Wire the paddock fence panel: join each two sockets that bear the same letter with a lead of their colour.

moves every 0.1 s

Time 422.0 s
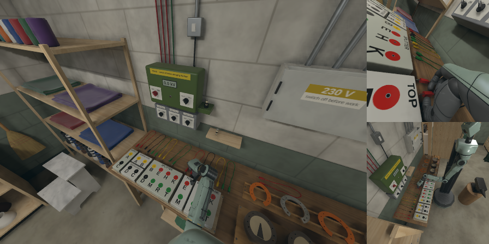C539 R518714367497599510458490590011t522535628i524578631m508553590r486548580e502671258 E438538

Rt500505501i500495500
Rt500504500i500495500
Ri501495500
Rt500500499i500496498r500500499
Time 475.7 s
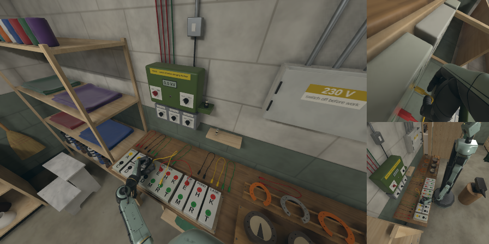C539 R450689372578518560439500579004t523539629i524573631m508552588r487549577e479673247 E438538

Ri500497499m500501503
R500501500t500505500i501494499r500499502
R500502500
Rt500504500i501495500
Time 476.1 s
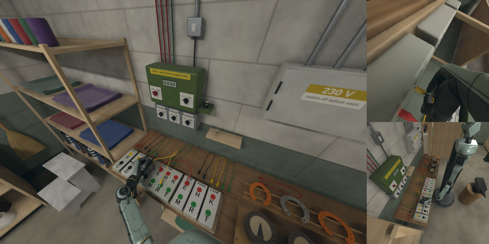C539 R450689372578518560439500579000t523544629i525568630m508553590r487548580e479673247 E438538

R500502500t500503500i501495500
R500504500t499503500
R500507500t500504500i500497500
R500509500t501504497i501495497m500500499
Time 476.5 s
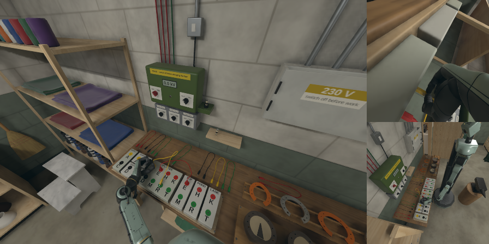C539 R450690373578517560439499579000t521546630i525565632m508553590r487548580e478673248 E438538

R501512499t503514491i503485490m500500496r500501497
R501514500t505523484i506477482r500500496
R501515500t505526482i506475480m500500496
Rt505527482i506474480m500500496r500500497
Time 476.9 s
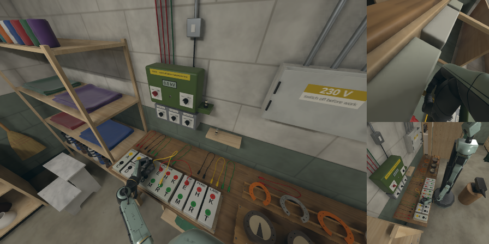C538 R450692374578517560439498579000t521546629i525565631m508553585r487548576e478673249 E438538

R501515500t505527481m500500496r500500497
R501515500498500499500m500500496r500500497
Rm500500496r500501497
Rt504521486i505479485m500500498r500500498
